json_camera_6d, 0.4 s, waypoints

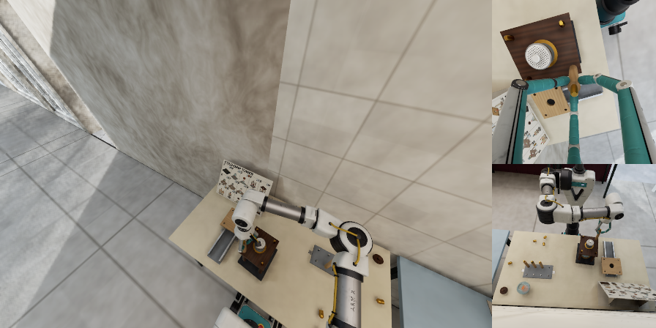R -9 388 801, -1 71 71, -98 13 -15, 17, tips 0 -15 199, 13 7 199, -13 8 199. Base. Camera 1149, 0 -70 -71
{"arm": {"position": [-0.009, 0.388, 0.801], "rotation": [0.202, 0.696, -0.689, -0.979, 0.135, -0.151], "gripper": 0.017, "thumb": [0.000, -0.015, 0.199], "index": [0.013, 0.007, 0.199], "middle": [-0.013, 0.008, 0.199]}, "base": [0.000, 0.000, 0.000]}

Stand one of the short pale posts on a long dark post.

{"arm": {"position": [-0.009, 0.395, 0.808], "rotation": [0.201, 0.696, -0.689, -0.980, 0.134, -0.150], "gripper": 0.002, "thumb": [0.000, -0.005, 0.196], "index": [0.001, 0.000, 0.194], "middle": [-0.001, 0.000, 0.194]}, "base": [0.000, 0.000, 0.000]}
